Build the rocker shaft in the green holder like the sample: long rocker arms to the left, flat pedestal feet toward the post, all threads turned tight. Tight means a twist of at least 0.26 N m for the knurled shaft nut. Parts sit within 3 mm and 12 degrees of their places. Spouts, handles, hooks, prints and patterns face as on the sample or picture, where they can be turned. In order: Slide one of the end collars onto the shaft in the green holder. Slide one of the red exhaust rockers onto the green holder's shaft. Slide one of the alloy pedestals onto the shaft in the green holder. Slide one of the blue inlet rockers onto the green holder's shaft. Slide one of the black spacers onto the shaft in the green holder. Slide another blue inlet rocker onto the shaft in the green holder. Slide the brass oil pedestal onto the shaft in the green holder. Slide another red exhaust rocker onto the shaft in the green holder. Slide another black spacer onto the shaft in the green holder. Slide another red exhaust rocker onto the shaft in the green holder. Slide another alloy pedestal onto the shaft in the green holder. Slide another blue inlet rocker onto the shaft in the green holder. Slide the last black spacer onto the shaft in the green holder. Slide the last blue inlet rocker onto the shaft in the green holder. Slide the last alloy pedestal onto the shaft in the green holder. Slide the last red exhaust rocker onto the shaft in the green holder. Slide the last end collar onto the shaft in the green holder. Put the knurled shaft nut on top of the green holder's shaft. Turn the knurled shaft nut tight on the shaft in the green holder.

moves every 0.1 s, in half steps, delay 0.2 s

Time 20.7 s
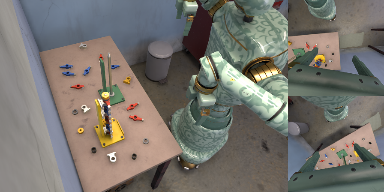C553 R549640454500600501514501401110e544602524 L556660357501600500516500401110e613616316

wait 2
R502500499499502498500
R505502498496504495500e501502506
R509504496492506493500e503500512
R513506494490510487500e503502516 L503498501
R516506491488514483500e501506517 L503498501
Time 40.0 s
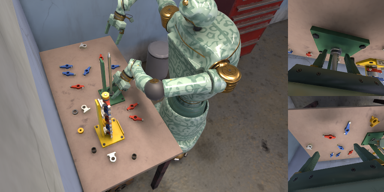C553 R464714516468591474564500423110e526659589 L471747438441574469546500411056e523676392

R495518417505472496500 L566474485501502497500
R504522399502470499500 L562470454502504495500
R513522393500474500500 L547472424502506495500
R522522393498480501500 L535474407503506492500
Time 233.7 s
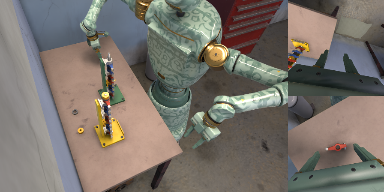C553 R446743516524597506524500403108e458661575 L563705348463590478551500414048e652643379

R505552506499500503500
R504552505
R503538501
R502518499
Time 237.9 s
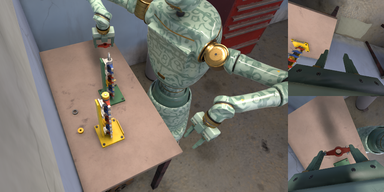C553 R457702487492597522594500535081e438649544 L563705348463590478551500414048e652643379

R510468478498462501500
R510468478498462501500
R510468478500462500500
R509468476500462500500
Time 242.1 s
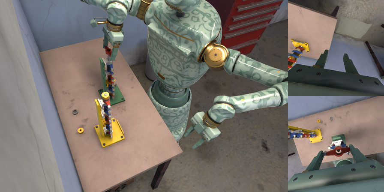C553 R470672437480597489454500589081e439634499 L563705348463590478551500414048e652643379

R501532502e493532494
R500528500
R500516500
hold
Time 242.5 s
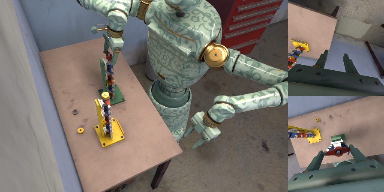C553 R470681437480597489454500589081e437641498 L563705348463590478551500414048e652643379

R500502500500500500500
hold
R500502500500500500526
hold
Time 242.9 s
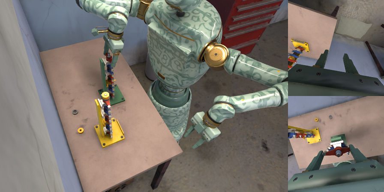C553 R470681437479597489454500589082e437641498 L563705348463590478551500414048e652643379

hold
hold
R503494503
R504474505
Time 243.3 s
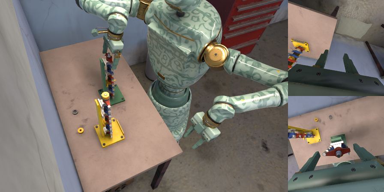C553 R470681437479597489454500589107e437641498 L563705348463590478551500414048e652643379

R502458504
R473484495498498501500
R440522484499494503500
R418548480499494503500
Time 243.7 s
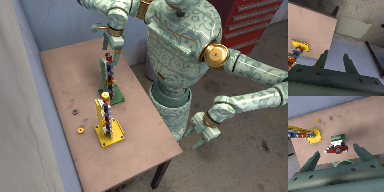C553 R468677436479597489454500589107e437638500 L563705348463590478551500414048e652643379

R414552480498494501500
R413546478498494501500
R412542476499494503500
R426556472497494503500
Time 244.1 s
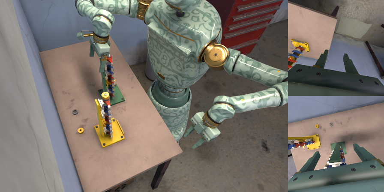C553 R450687432479597487449500586107e434653503 L563705348463590478551500414048e652643379

R441574467497494503500e506586489
R453584464498494505500
R458588462496494506500
R465588461496494506500
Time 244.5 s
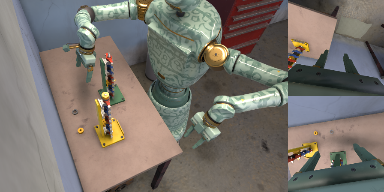C553 R435704424478596486445500583107e435669501 L563705348463590478551500414048e652643379

R467590462496494506500
R469590461495494504500
R469590461494494505500
R471588460494494507500
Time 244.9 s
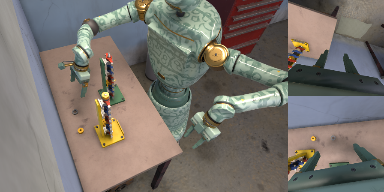C553 R428723416476596483441500581107e440684497 L563705348463590478551500414048e652643379

R473584460496494506500
R478568466495496504500
R485550476
R492526486496498502500
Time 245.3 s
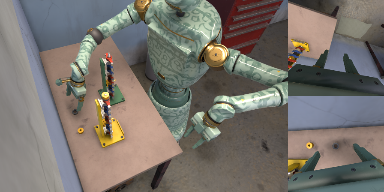C553 R423739409474595480439500579107e445693492 L563705348463590478551500414048e652643379

R499508494
hold
hold
hold
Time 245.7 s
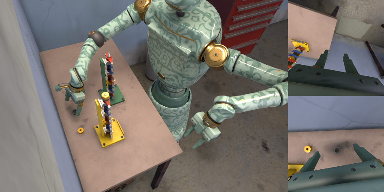C553 R422742407474594479438500578107e446694491 L563705348463590478551500414048e652643379

R503528501501500502460
R505554502501500502460
R505562502500498500460
R503552501498498501487
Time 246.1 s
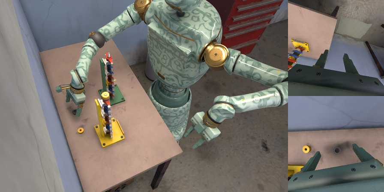C553 R423748408473594479438500578071e448696491 L563705348463590478551500414048e652643379

R500530500
R500510500
hold
hold
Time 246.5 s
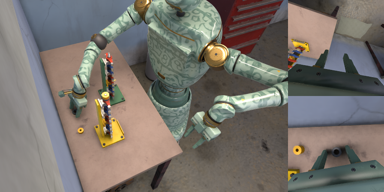C553 R423754408472594478437499578058e449698491 L563705348463590478551500414048e652643379

hold
R500510500499500498460
R500510500499500498460
R502510499498500496460
R502510499499500498490
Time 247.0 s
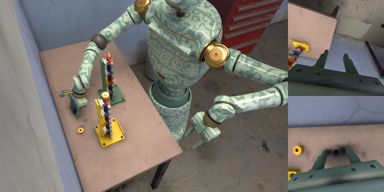C553 R423754408472594479437499578033e449698490 L563705348463590478551500414048e652643379

R500506500499500498490
R500484500499500498490
R502454504
R504418514499502498500
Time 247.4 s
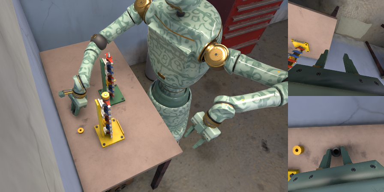C553 R423753408473594479437499578030e449698491 L563706348463590478551500414048e652643379

R507402525501504497500
R515400537503504497500
R522404543503506497500
R531404539504508498500
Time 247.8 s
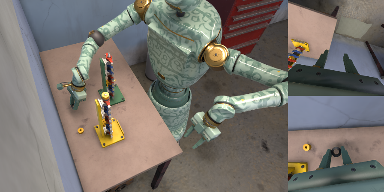C553 R424737411473594479439500579030e444692495 L563705348463590478551500414048e652643379

R536402532502508499500
R540400526502506499500
R543400522502506499500
R543402522502506499500
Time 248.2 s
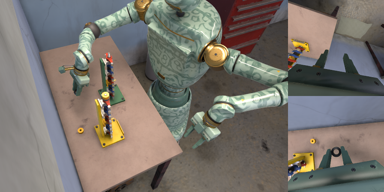C553 R431717419473594481443501582030e439682499 L563705348463590478551500414048e652643379

R546404523502506499500
R547404527502506499500
R552406531500506500500
R556412536500506500500
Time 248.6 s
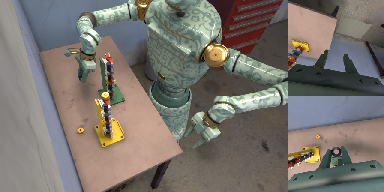C553 R441694424472594482447500585030e435664499 L563705348463590478551500414048e652643379

R560418541500508500500
R563420537500508500500
R569424535500508500500
R577442539502506499500
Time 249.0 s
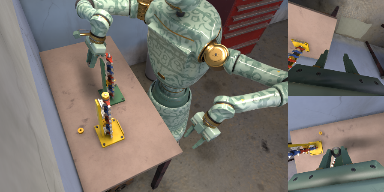C553 R452678431470594482451501587030e436644501 L563705348463590478551500414048e652643379

R583466546502504499500e520436504
R570490543e514460502
R551504534500502500500e509478500
R529504520
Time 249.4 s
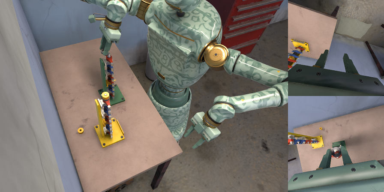C553 R469668440470594483454501589030e439630502 L563705348463590478551500414048e652643379

R512502508
R503500501502500499500
hold
hold
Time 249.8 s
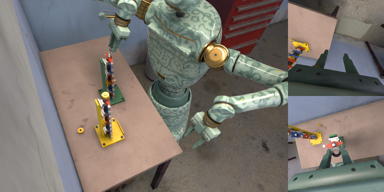C553 R473668442470594484455501589030e440629502 L563705348463590478551500414048e652643379

hold
R491498491
R481500482
R479500483
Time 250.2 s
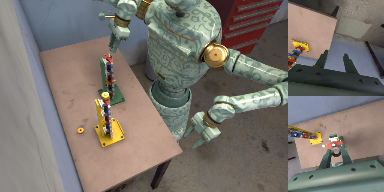C553 R471668441470594484455501589030e440629502 L563705348463590478551500414048e652643379

R483502486
R490504493
R499508498
R500520500
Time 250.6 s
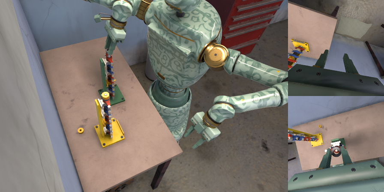C553 R468669438470594484455501589030e439632501 L563705348463590478551500414048e652643379

R500532500
R501534502
R503528501
R503514501
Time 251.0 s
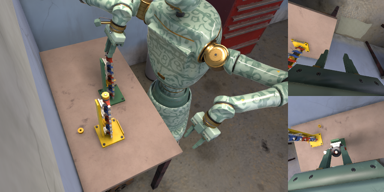C553 R468675438470594484455501589030e438635500 L563705348463590478551500414048e652643379

R501504502
hold
R500502500
R500502500500500500525
hold
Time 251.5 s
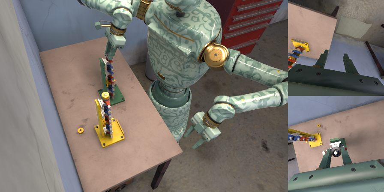C553 R469677438469594484455501589030e438637500 L563705348463590478551500414048e652643379

hold
hold
R503494501
R508472503502502499500
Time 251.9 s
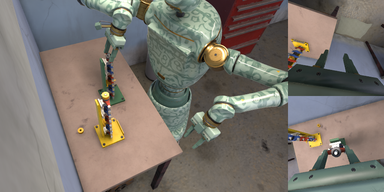C553 R469677438469594484455500589055e438637500 L563705348463590478551500414048e652643379

R514450502501504497500
R506460484503514492500
R493486461505526487500
R480508447506534484500
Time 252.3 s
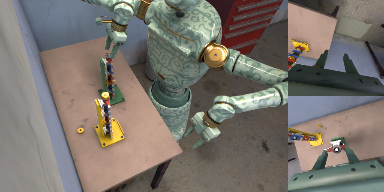C553 R470670437471595487460501591055e440630499 L563705348463590478551500414048e652643379

R477520445506536484500e508514455
R479524448503534483500e506522460
R479526450501534484500e505528463
R478528451500534485500e505526467
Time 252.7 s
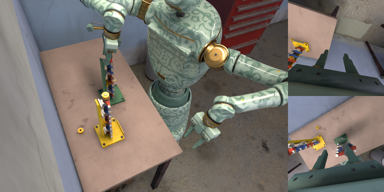C553 R466673426481598497484499599055e443632490 L563705348463590478551500414048e652643379

R477530454499534483500e505524472
R476534456497536484500e503528477
R475534461496536486500e503530477
R478538466496536486500e500536480
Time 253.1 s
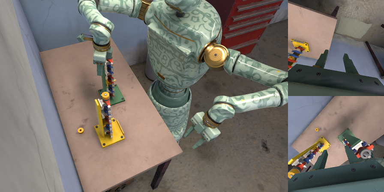C553 R461680415493600501510500599055e444637483 L563705348463590478551500414048e652643379

R477542469496536486500e498536486
R476544471494536487500
R477546473494536487500
R479548472493536490500
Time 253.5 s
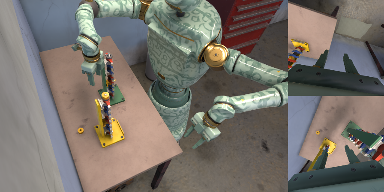C553 R455689408503600499537500593055e444644480 L563706348463590478551500414048e652643379

R479550472493536490500
R480550472491536489500
R480552472491536489500
R480554472491536489500
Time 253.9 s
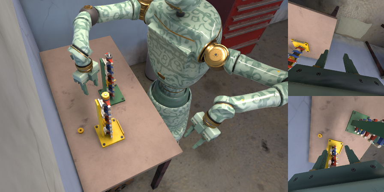C553 R450701402511599491563500578055e443653478 L563705348463590478551500414048e652643379

R482556471489536490500
R482554471488536492500
R481554469488536492500
R481552469488534492500
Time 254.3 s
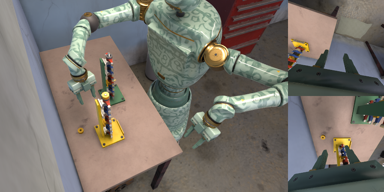C553 R447712396514597482580500561055e443661478 L563705348463590478551500414048e652643379

R481552469486534493500
R481552469484536494500
R481552469484536494500
R479550468485536496500
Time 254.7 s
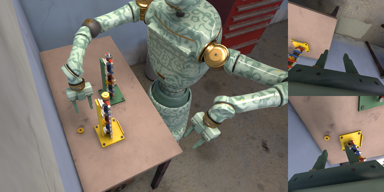C553 R443724389513594469593500538055e444669478 L563705348463590478551500414048e652643379

R481550467486536498500
R481550469484536499500
R482548471484534499500
R484538474487528500500
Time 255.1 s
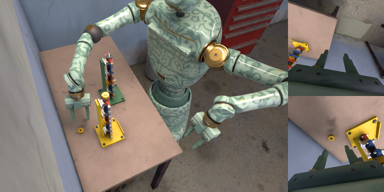C553 R438737381504589455600500509055e446677477 L563705348463590478551500414048e652643379

R489526481491520500500
R495514489494512501500
hold
hold
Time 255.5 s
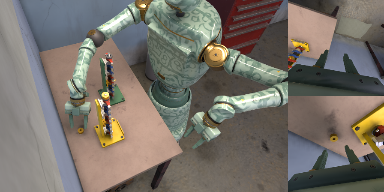C553 R436742378498587450600500496055e449681476 L563705348463590478551500414048e652643379

hold
hold
R501522502
R499546503502500499500e514516492
R501554502
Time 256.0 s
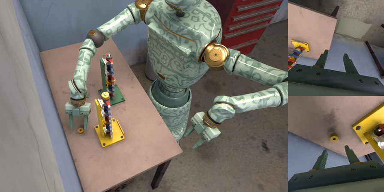C553 R436744378498586450600500496055e449682476 L563705348463590478551500414048e652643379

R501546502
R501528502
hold
hold
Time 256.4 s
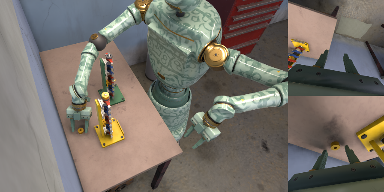C553 R436753378498587450600500496055e452686474 L563705348463590478551500414048e652643379

hold
hold
R500500500500500500460
R500500500500500500460
R501498502500500500462
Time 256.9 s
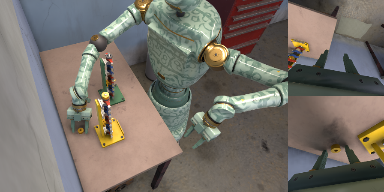C553 R436753378498587450600500496053e452686473 L563705348463590478551500414048e652643379

hold
R499490507500496500500
R500476520498492501500
R498472545498484501500
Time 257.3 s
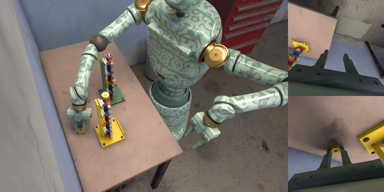C553 R436753379498587451600500496028e452686474 L563705348463590478551500414048e652643379

R495484575500474500500
R494496593500466500500
R495500599500464500500
R497506580500470500500
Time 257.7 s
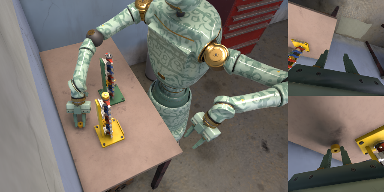C553 R435749390505587450599500511028e443685490 L563705348463590478551500414048e652643379

R498518549502482499500e491504537
R500524524502492499500e500506513
R499518512500496500500e502506505
hold
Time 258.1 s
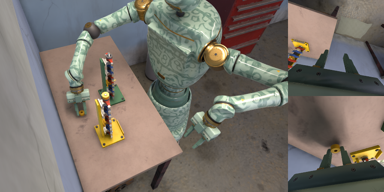C553 R435753404514587452596500529028e440687499 L563705348463590478551500414048e652643379

hold
hold
R501500502500500500528
hold
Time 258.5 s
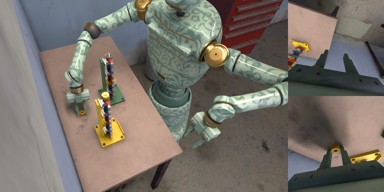C553 R434754405515587452596500529028e440687500 L563705348463590478551500414048e652643379

hold
R502500499
R502496499
R500474500
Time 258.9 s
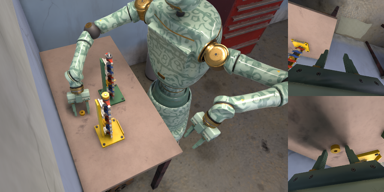C553 R435754405515587452596500529056e440687500 L563705348463590478551500414048e652643379

R499450503503496501500
R501448502511488504500
R503462503519480507500
R501480502522476510500
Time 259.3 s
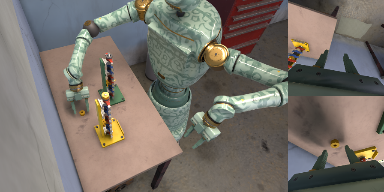C553 R434745405515589458594500535056e439683499 L563705348463590478551500414048e652643379

R499492503522474510500
R502496504523474512500
R502498504524474513500
R501498502522476514500
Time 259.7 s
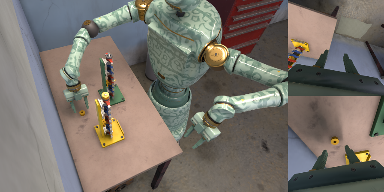C553 R434743406514596476585500552056e440678490 L563705348463590478551500414048e652643379

R499498503520476515500
R500498504519474518500
R502498504518476516500
R501498502515480513500
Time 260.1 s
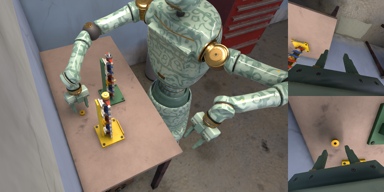C553 R434743407507599491575500566056e444675481 L563705348463590478551500414048e652643379

R499498503509486511500
R499498503505492506500
hold
hold
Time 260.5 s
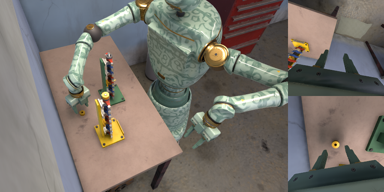C553 R434743407500600500567500574056e446674477 L563705348463590478551500414048e652643379

hold
hold
R498524501
R498548501500502500500
R498554501
